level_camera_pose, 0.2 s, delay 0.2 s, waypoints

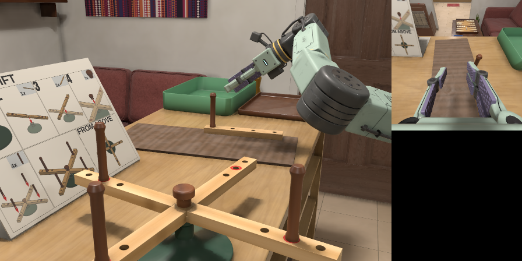R 107 216 1095, -73 61 31, 39 0 92, 44. Base. Camera 400, 0 31 95, 100 0 0
R527554524427561531539500592044 B500500500

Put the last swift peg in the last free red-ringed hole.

R523558545427560533541500591043 B501500500
